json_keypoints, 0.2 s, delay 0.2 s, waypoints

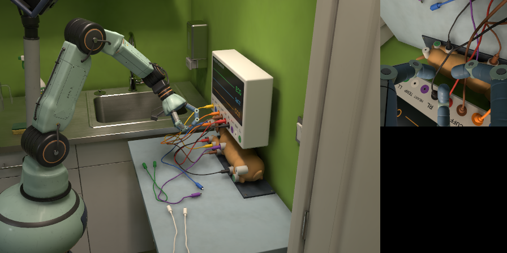R 494 108 188, 46 -48 -75, 55 82 -19, 26, tips 0 -21 133, 18 10 133, -18 10 132. Camera 130 -1302 887, 23 88 -43, 97 -25 -1
{"arm": {"points": [439.1, 166.0, 277.3, 482.0, 89.8, 192.0, 506.8, 127.0, 183.4], "thumb": [0.0, -20.9, 132.8], "index": [18.0, 10.3, 132.8], "middle": [-17.8, 10.4, 132.3]}}

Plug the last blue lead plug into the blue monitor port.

{"arm": {"points": [435.6, 118.2, 266.2, 476.5, 37.5, 184.1, 483.3, 76.8, 161.7], "thumb": [0.0, -20.4, 132.4], "index": [18.0, 10.1, 132.8], "middle": [-17.6, 10.6, 132.8]}}
